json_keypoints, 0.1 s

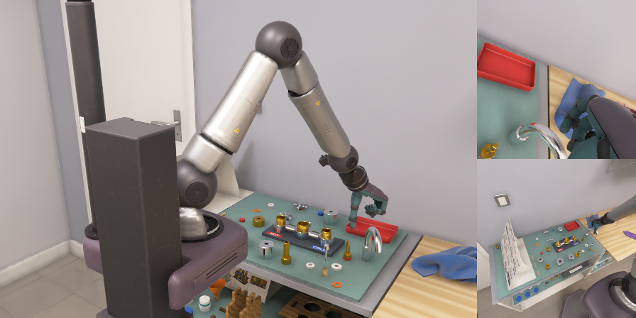R 517 -237 164, -1 0 -100, 91 -42 -1, 41, tips 15 4 125, 16 76 109, 6 43 75, -10 40 66, -21 39 60. Base. Camera -604 -604 724, 77 55 -32, 58 -81 -1
{"arm": {"points": [518.7, -236.9, 284.1, 489.4, -224.6, 164.5, 544.6, -250.0, 163.8], "thumb": [15.1, 4.2, 125.1], "index": [15.9, 76.4, 108.8], "middle": [5.9, 43.5, 74.6], "ring": [-9.8, 40.3, 65.9], "little": [-21.1, 38.6, 59.7]}, "base": [0.0, 0.0, 0.000]}

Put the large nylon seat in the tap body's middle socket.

{"arm": {"points": [502.4, -217.4, 275.5, 473.4, -212.9, 155.7, 529.4, -220.9, 155.3], "thumb": [15.1, 9.2, 117.1], "index": [15.9, 75.4, 107.8], "middle": [5.9, 43.5, 74.5], "ring": [-9.9, 40.2, 65.8], "little": [-21.5, 38.8, 59.1]}}
